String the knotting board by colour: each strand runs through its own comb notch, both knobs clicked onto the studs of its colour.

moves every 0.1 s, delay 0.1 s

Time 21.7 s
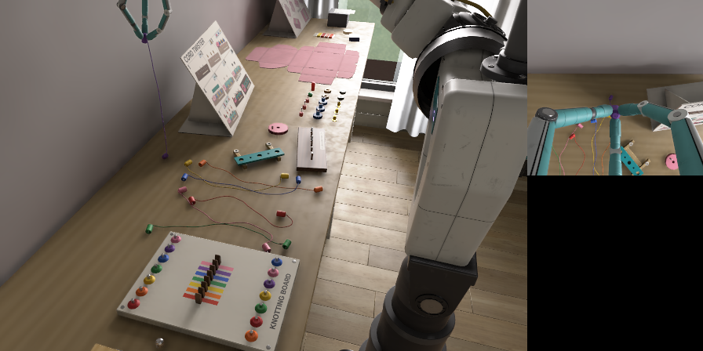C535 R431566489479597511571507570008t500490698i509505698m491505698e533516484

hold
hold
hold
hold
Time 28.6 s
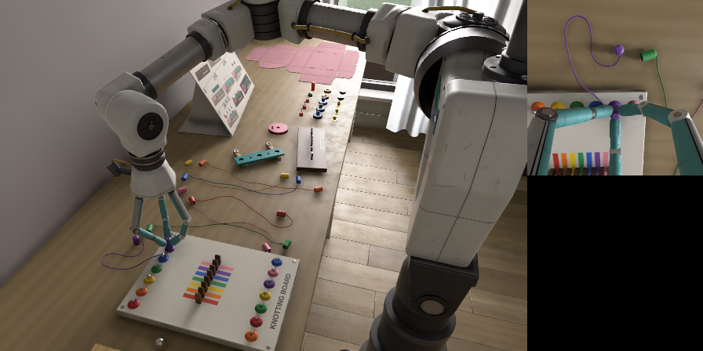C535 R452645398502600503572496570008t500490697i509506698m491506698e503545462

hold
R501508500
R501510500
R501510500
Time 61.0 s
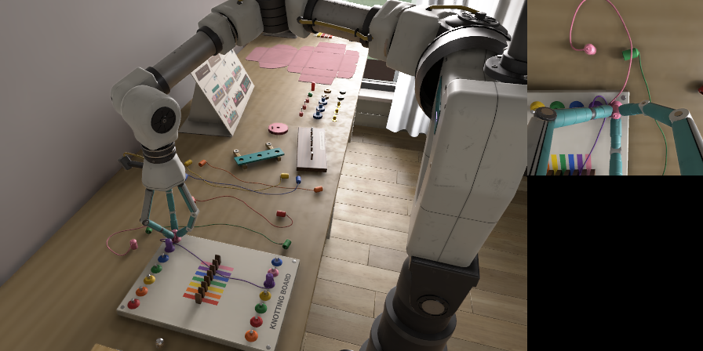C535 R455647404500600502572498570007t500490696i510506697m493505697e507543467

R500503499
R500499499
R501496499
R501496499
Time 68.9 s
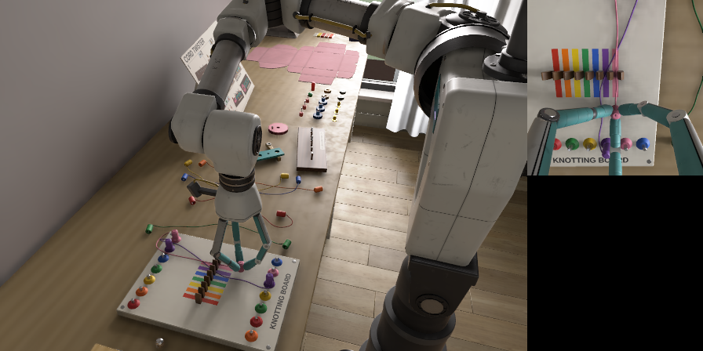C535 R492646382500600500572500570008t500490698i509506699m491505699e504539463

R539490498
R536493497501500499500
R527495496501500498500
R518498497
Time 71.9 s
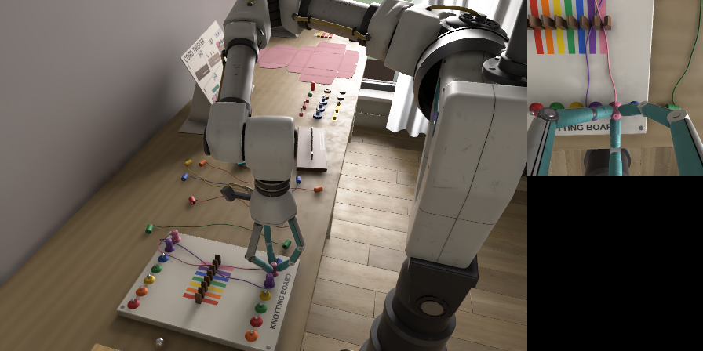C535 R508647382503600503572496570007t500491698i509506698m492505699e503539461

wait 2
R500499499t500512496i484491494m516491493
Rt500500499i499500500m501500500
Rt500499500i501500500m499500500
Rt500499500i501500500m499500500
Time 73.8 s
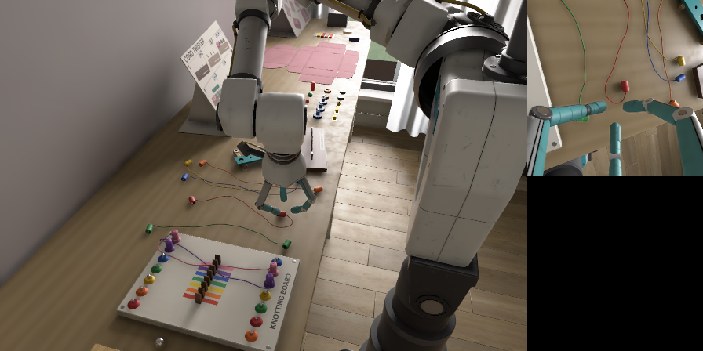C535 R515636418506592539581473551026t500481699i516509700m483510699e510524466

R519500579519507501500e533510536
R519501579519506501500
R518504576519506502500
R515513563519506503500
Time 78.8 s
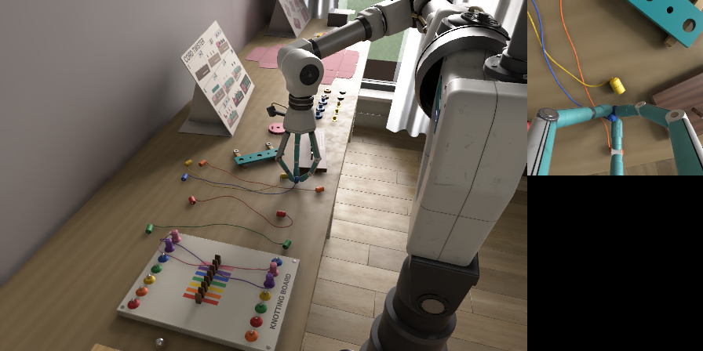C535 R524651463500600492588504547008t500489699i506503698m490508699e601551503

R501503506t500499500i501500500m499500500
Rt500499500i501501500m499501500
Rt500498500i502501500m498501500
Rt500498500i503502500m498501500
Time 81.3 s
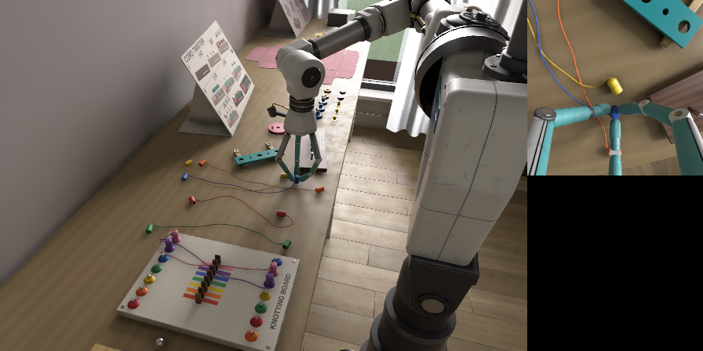C535 R524651463500600500588500547014t500486699i511507699m488507699e598551503

Rt500502499i496498499m503498499
Rt500508497i487492496m510494496
Rt500509497i486491495m512493495
Rt500510497i487492495m513493495
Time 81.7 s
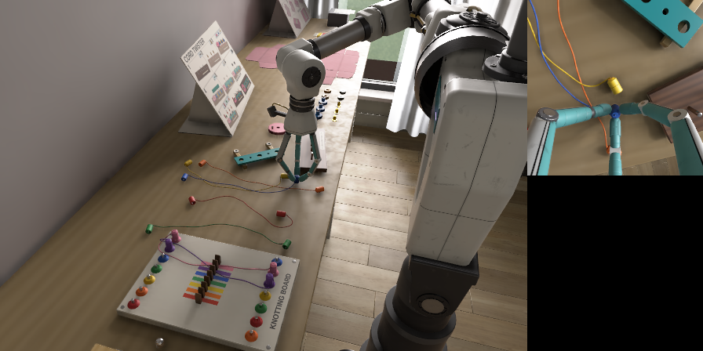C535 R524651463500600500588500547010t500488699i510506699m491505699e598551503

R501498499t500511496i485491494m514492494
R500496499m514492494
R500491499500499501500
R498485498500497501500
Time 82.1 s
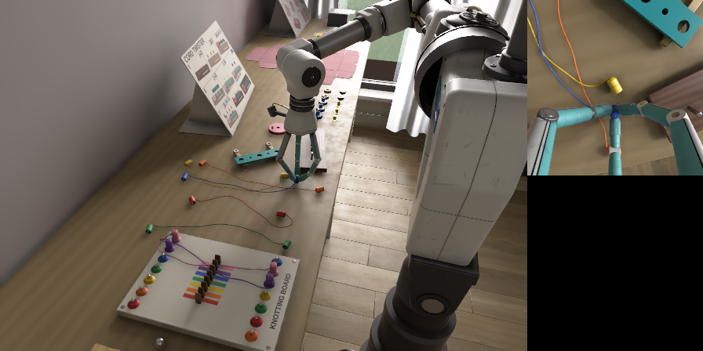C535 R524651463500600500588500547009t500489699i509506699m491505699e598551503

R492475499500496500500
R484466499501496500500
R469456500501496500500
R455450500500495500500e463481505
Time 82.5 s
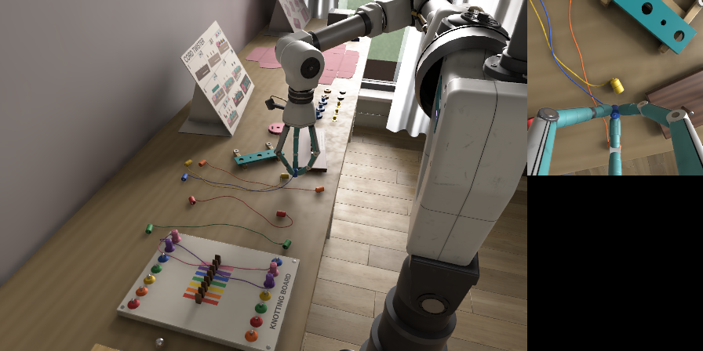C535 R522645463500600500586500550009t500489699i509506699m491505699e598550503

R444446501500495500500e453476502
R439446501500495500500e448473501
R438446501500495500500
R437446501500496500500
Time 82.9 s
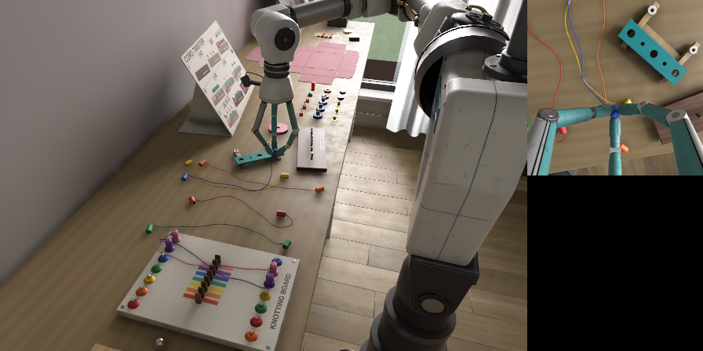C535 R507629464500600500584500555009t500489699i509506699m491505699e584543504

R437446501500496500500
R437446501500495500500
R437447500500495501500e449475486
R437447500501495501500e450474483
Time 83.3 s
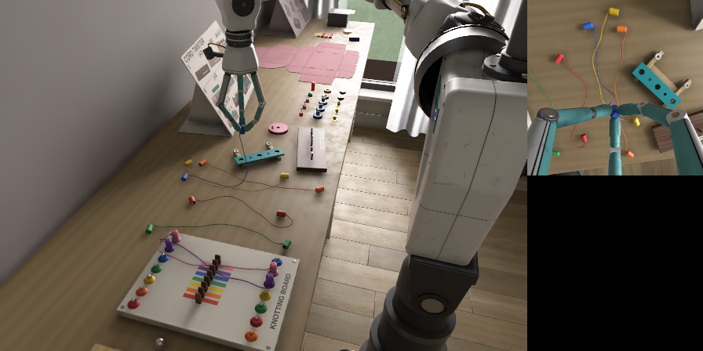C535 R486612465501600500581500559009t500489699i509506699m491505699e566535502

R438446500501495501500e448474479
R438446501501496501500e448476476
R440443501500496501500e451477474
R446441501500495500500e454475471
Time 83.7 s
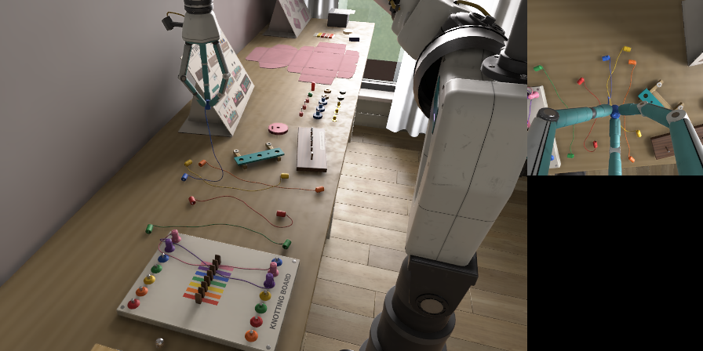C535 R466595465500600500578500563009t500489699i509506699m491505699e549526495

R458440499500495500500e463476473
R470440499501495501500
R484448498501495501500
R493457499501496501500
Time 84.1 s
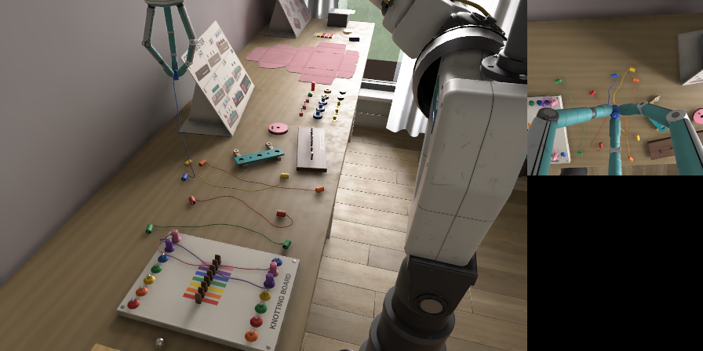C535 R451577465501600500574500567009t500489699i509506699m491505699e536518486

R498472499
hold
hold
hold
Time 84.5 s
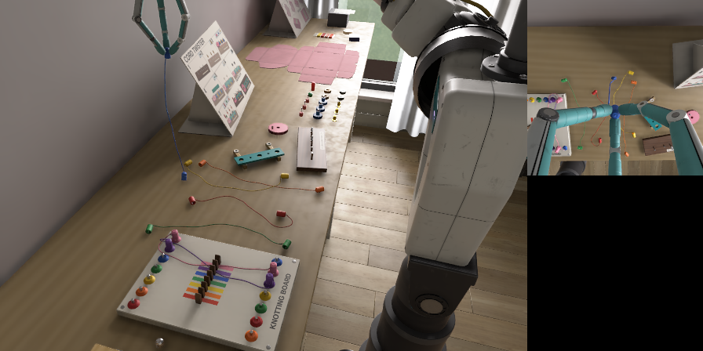C535 R449567465500600500572500570009t500489699i509506699m491505699e534514483

hold
R501499498
hold
hold
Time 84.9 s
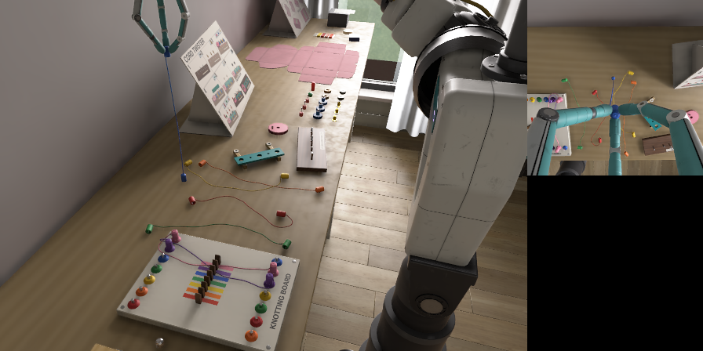C535 R449566465500600500572500570009t500489699i509506699m491505699e534514483

hold
hold
R498488488
R495477478
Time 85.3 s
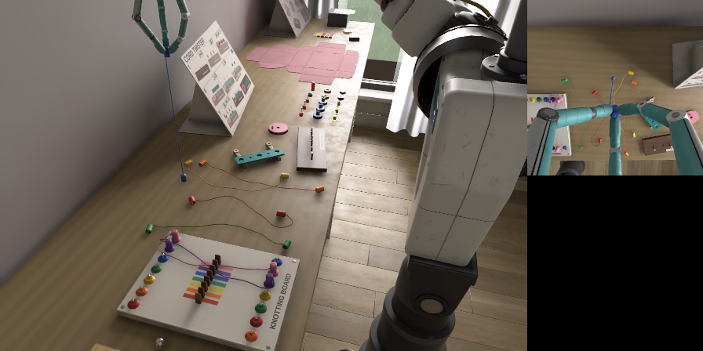C535 R449566465500600500572500570009t500489699i509506699m491505699e534514483

R492468468
R492465465
R491465464
R491466464
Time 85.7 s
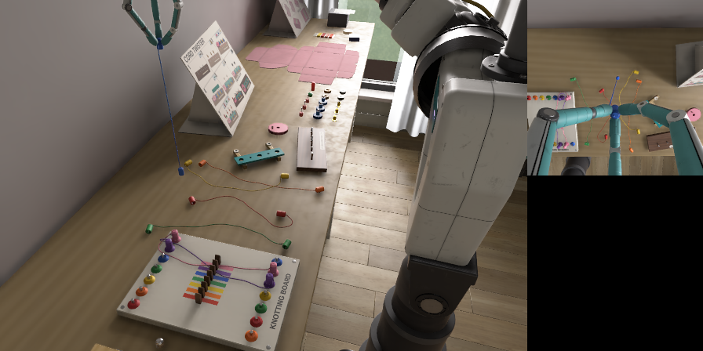C535 R447559458500600500572500570009t500489699i509506699m491505699e530510478

R489475455
R486486445
R483494437e475492469
R482498432
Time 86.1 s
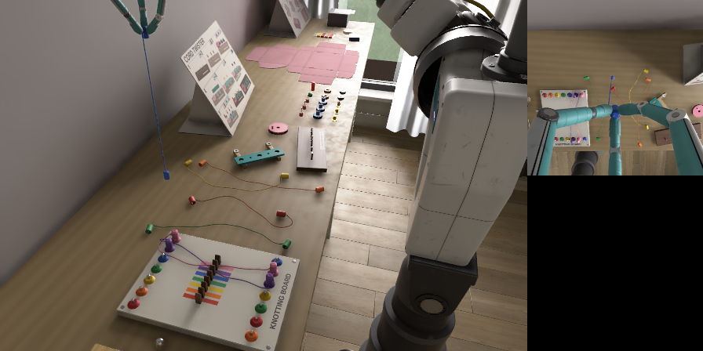C535 R443550445500600500572500570009t500489699i509506699m491505699e524506470

R482498431
R483500433
R486506442
R488513452
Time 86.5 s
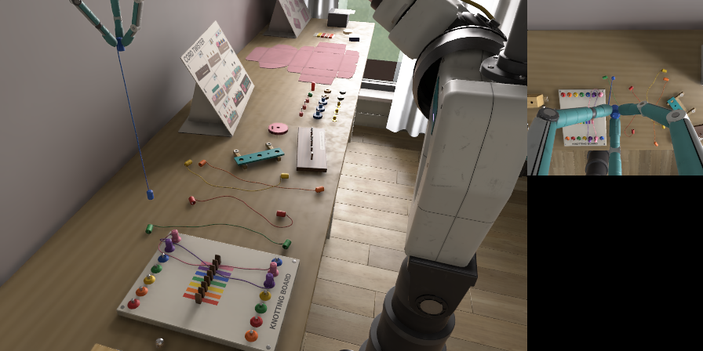C535 R437550424500600501572499570009t500489699i509506699m491505699e515503458

R490521461
R491526465499499501500
R492529466
R492530467
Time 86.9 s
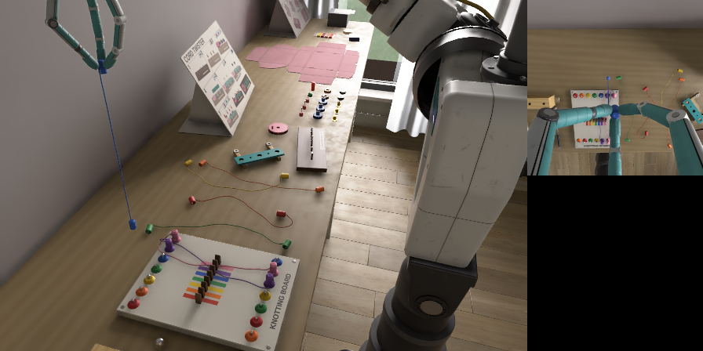C535 R434556410500600501572500570009t500489699i509506699m491505699e509505451

R495530475
R496531486
R492534496
R487539502
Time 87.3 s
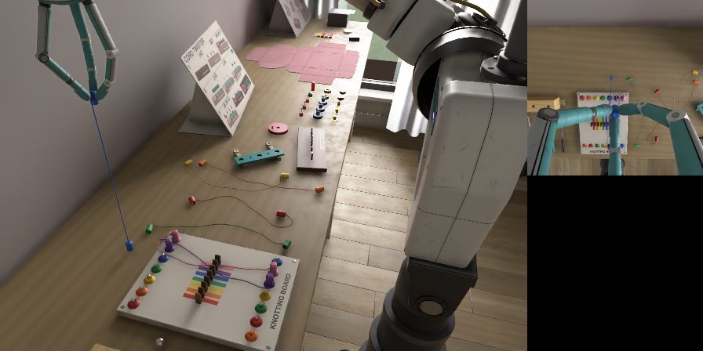C535 R431565401499600500571500570009t500489699i509506699m491505699e506509449

R480546504500500500500
R477553504501500499500e485526492
R478558501
R482560497
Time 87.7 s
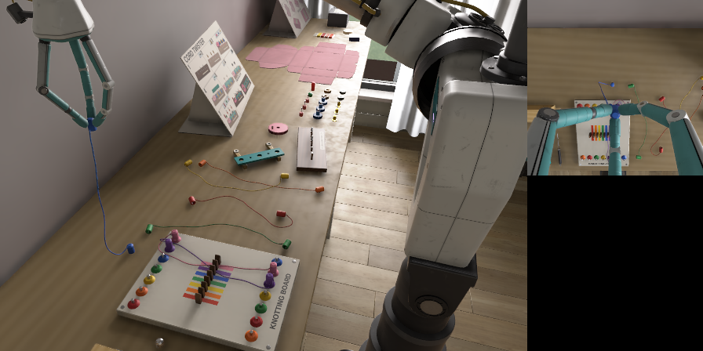C535 R426580403500600500571500570009t500489699i509506699m491505699e502517449

R488562493501500500500
R494563489
R502563485
R510561482501500500500
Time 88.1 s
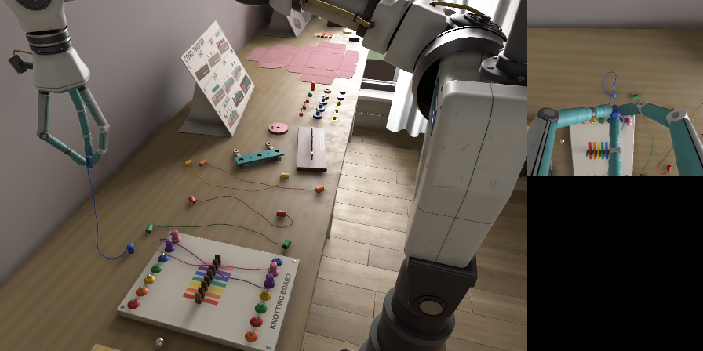C535 R421599402501600501571498570009t500489699i509506699m491505699e498526446

R520558482
R530554482
R539548484
R547542485
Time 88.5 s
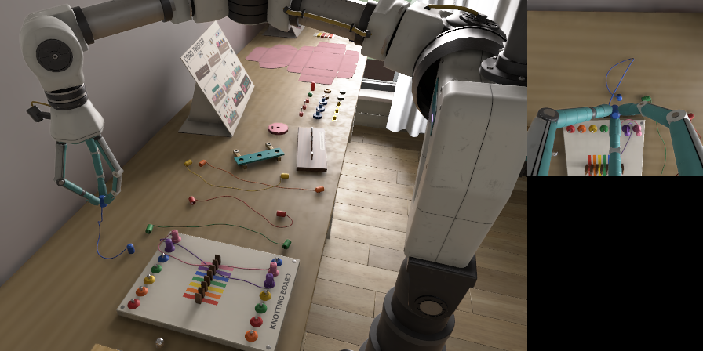C535 R426619396501600502571498570009t500489699i509506699m491505699e496534447

R551539486501500500500
R552538487
R544536489e506510513
R535532491e504510509
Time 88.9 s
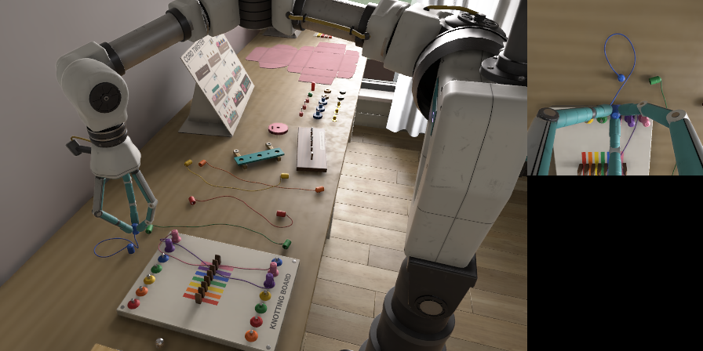C535 R441632392501600503571497570009t500489699i509506699m491505699e499538454

R523525494e501510504
R514517496500500499500e499508500
R507510497
hold
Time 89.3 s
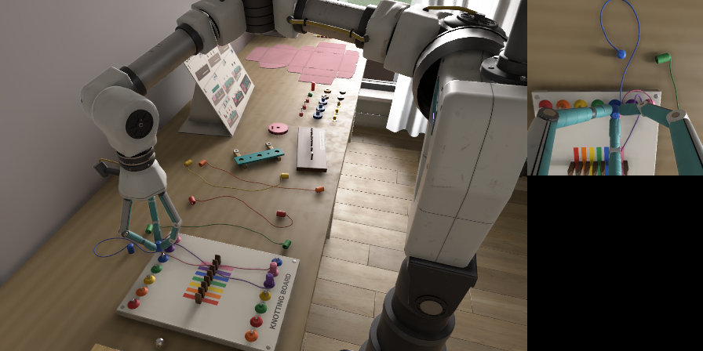C535 R450641391501600503571497570009t500489699i509506699m491505699e500540456

hold
hold
hold
R500500499t500515495i480488491m520489491
R500502499500500499500t500516494i478487490m521488490
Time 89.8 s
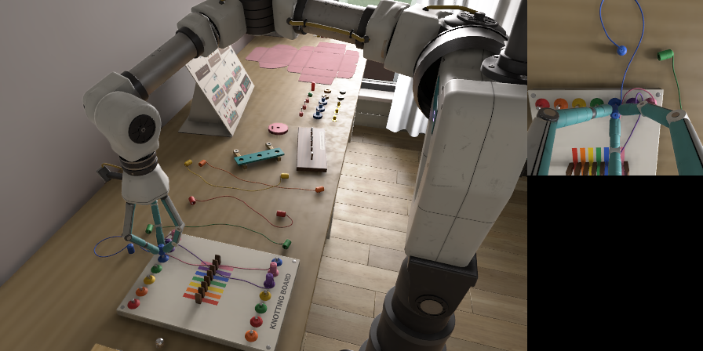C535 R450643390501600503571497570009t500489699i509506699m491505699e500541456

R500503499
R501504499
R501504499
R501505499
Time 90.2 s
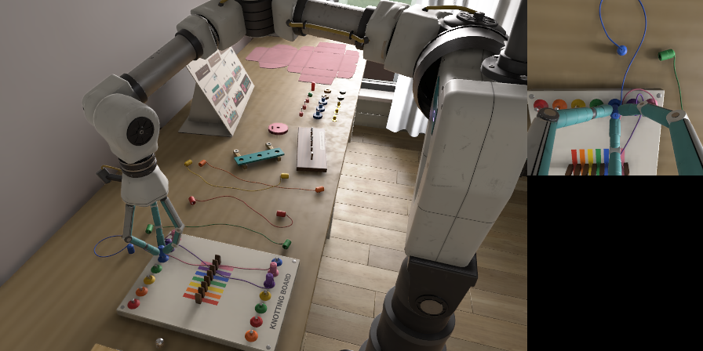C535 R450644390502600503571496570008t500490698i509506699m491505699e499542455

R501507500t500517493i477486489m523487489
R501509500t500519492i474484487m526486487
R501511500t500521491i471482485m528484485
R501513500t500522491i470481484m530483484
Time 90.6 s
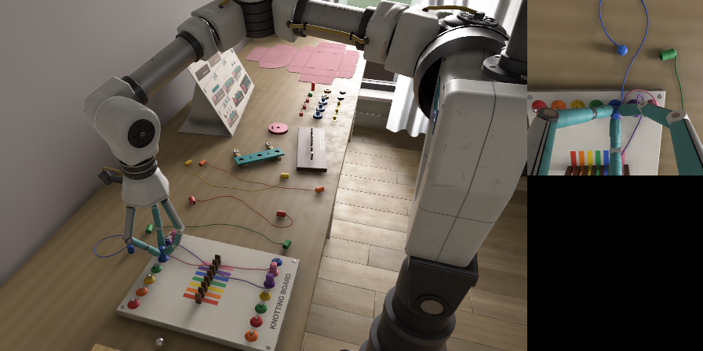C535 R450645390502600503571496570007t500491698i509506699m491505699e499542455

R501514500
R501515500
R501514500
R502512500
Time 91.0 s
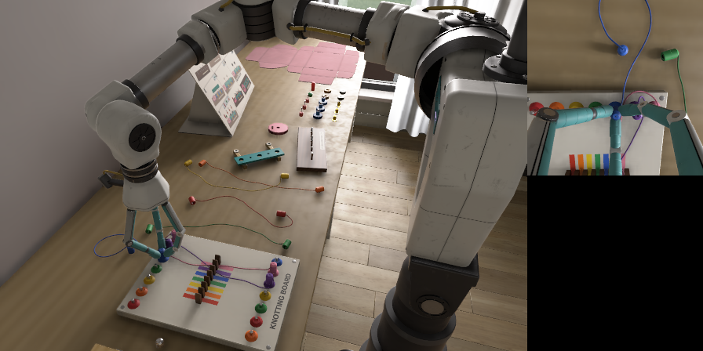C535 R450647390502600503571497570007t500491697i508506699m492505698e499544455

R501508500
R501503499
R501499499
R501496499
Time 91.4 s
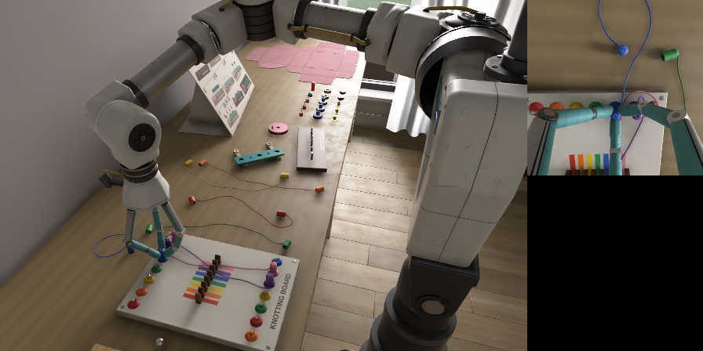C535 R450647390502600503571496570007t500491697i508506698m492505698e499544455

hold
hold
Rt500519493i474484487m525485488
Rt500515495i478487490m521488491
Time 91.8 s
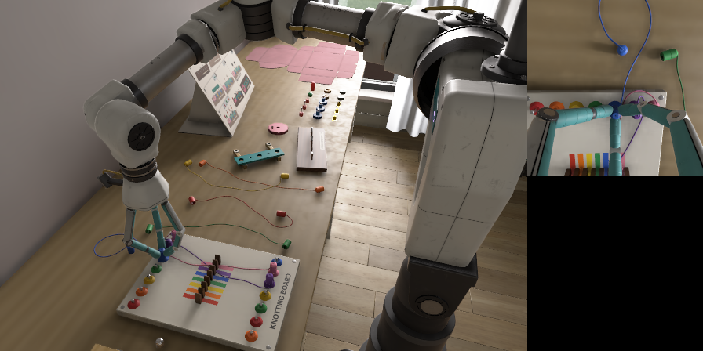C535 R450646391503600503571496570007t500490698i509506699m492505698e499543455

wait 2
Rt500514495i481488491m519489491
R501499499t500506498i490493496m509495496
Rt500497501i501500500m499501500
R500498499t500494501i505502500m495503500
R500495498t500494501i506502500m495503500
R500491499m496503501
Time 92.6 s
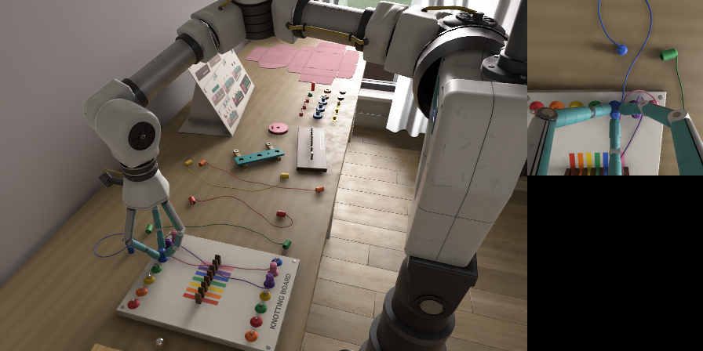C535 R450646391502600503571496570013t500486699i511507699m489506699e499543455

R499486500t500497500i504502500m496502500
R495483502500500501500m497502500
R485483506499500501500
R474485510
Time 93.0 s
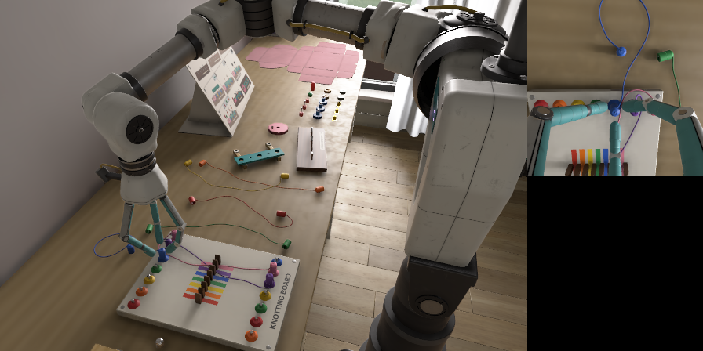C535 R450643391502600503571496570025t500481699i517509699m484509699e500541456

R463490515
R458497518499500501500
R461507517
R469515514
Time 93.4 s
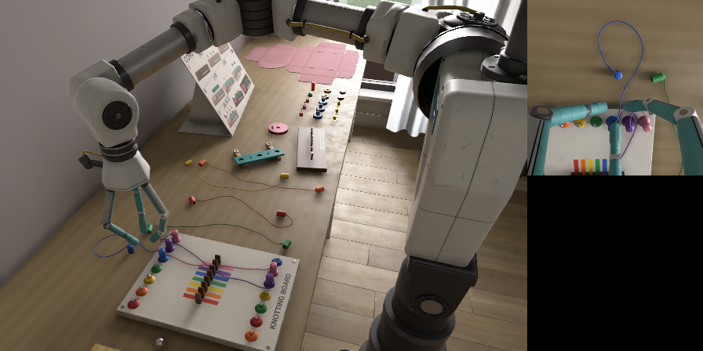C535 R440639395502600502571498570026t500481699i517509699m483510699e499542454

R480517508499500502500
R489516504
hold
R499505500
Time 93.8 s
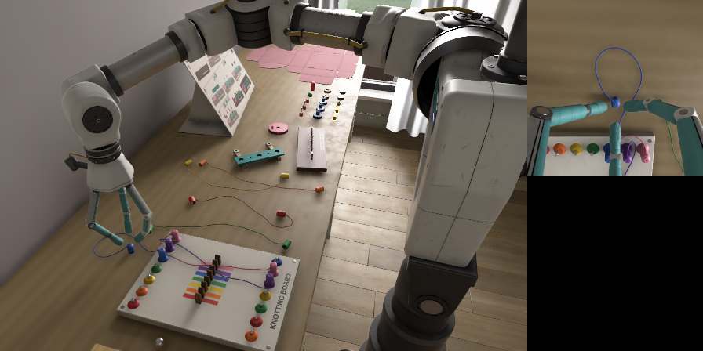C535 R431644398501600500571499570026t500481699i517509699m483510699e497547452

hold
hold
hold
hold
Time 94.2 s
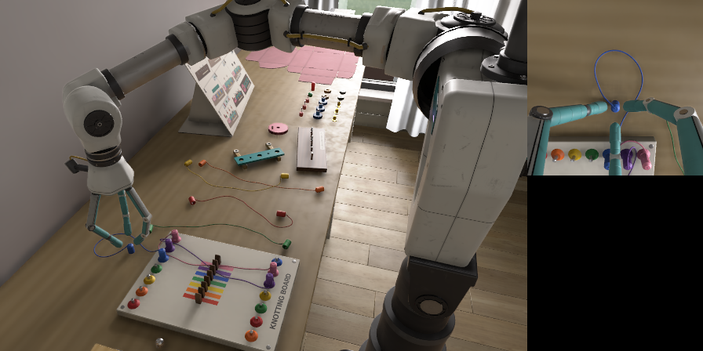C535 R431646399500600500571500570026t500481699i517509699m483510699e497548452

R501504499
R501509499t500502500i498499500m502499500
R501513499t500503499i497499499m503498499
R500513499t500508498i490495497m510494497
R500510499t500501500i499500500m501500500
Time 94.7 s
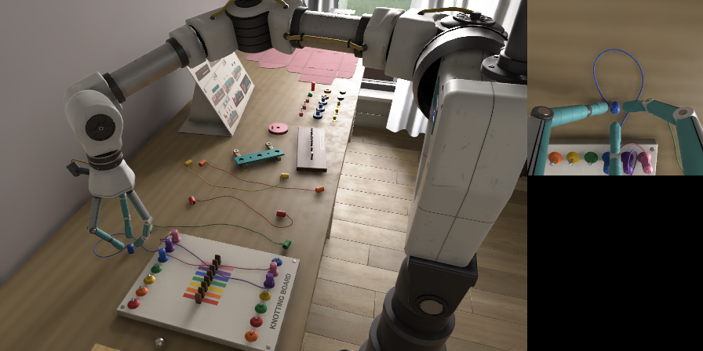C535 R431648399500600500571500570023t500483699i516509699m484509699e497549452

R501506499t500505499i494497499m506497499
Rt500496501i504502502m496502502
Rt500497501
R501500499t500499501i500500501m500500501
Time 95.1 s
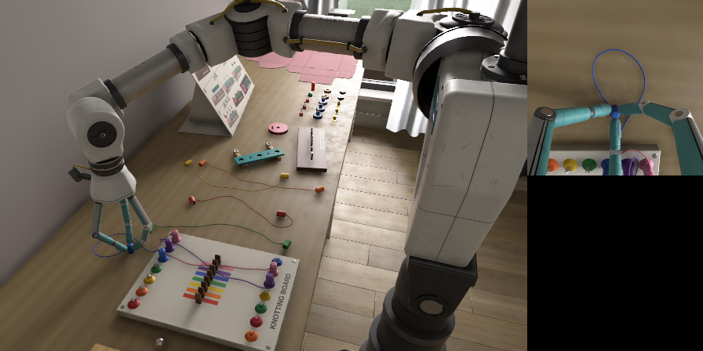C535 R431651399500600500571500570013t500487698i511506698m489506698e497551452

Rt500508498i490494497m510494497
Rt500501500i499499500m501499500
Ri501501501m499501501
Rt500505499i493496498m507496498
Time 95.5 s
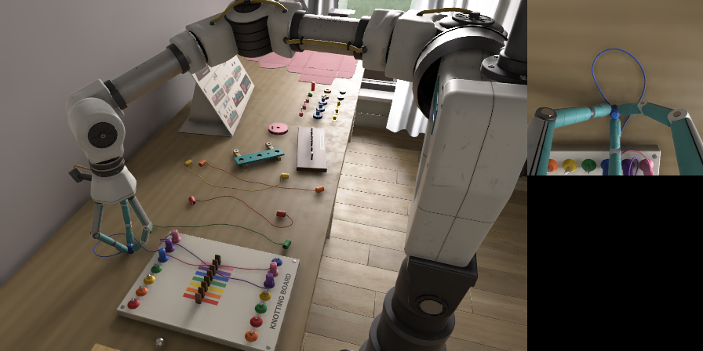C535 R431651399500600500571500570011t500487699i510506699m490506699e497551452

Rt500512496i485491494m515491494
Rt500516494i480489491m520489491
Rt500516494i481489491m519489491
Rt500515495
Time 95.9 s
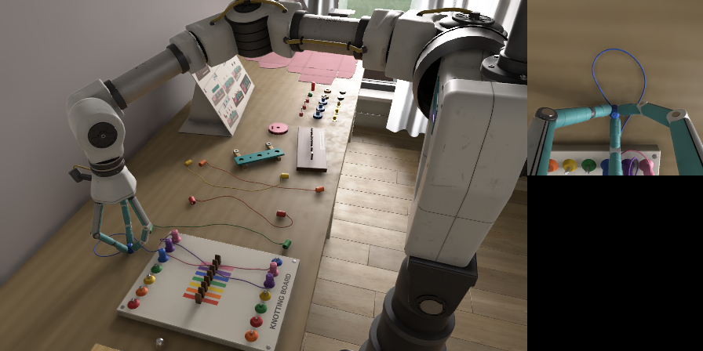C535 R431651399500600500571500570009t500488698i509505698m491505699e497551452

R501498499
R501496498
R502491498
R504485498
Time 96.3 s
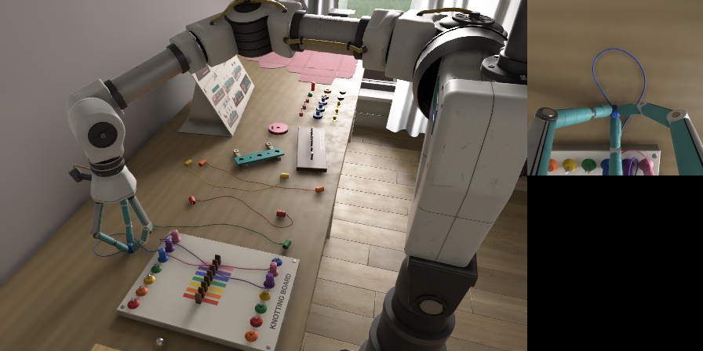C535 R431651399500600500571500570008t500489698i509505698m492505698e497551452

R509475496
R516467494e506476509
R530468489
R543476485
